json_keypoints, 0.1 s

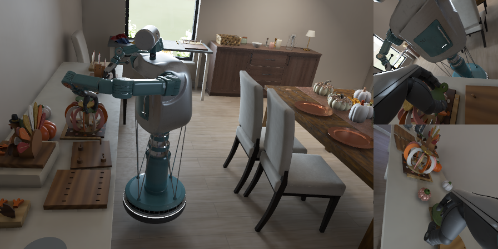R 199 -481 172, 0 0 -100, 93 37 0, 20, tips 17 22 106, 17 71 108, 6 44 74. L 467 63 207, -2 0 -100, 87 49 -2, 36, tips 15 -20 124, 24 -68 125, 6 -74 126. Base. Camera 829 1598 907, -49 -76 -43, -86 50 11
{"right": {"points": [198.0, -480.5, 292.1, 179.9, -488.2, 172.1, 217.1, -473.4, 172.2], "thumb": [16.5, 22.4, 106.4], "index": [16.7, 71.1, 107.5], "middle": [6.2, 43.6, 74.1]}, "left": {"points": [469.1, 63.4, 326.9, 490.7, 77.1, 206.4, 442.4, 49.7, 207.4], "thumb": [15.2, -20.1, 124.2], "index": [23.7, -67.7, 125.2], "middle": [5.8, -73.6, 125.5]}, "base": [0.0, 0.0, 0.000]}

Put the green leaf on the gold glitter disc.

{"right": {"points": [197.9, -480.6, 292.2, 179.6, -488.3, 172.2, 217.2, -473.4, 172.3], "thumb": [16.6, 21.9, 106.9], "index": [16.5, 71.2, 107.4], "middle": [6.2, 43.7, 74.2]}, "left": {"points": [471.5, 10.4, 338.9, 484.5, 22.7, 218.5, 455.6, -5.7, 219.3], "thumb": [15.3, -27.9, 123.2], "index": [23.6, -65.3, 124.3], "middle": [6.0, -68.7, 124.4]}, "base": [0.1, 0.1, 0.000]}
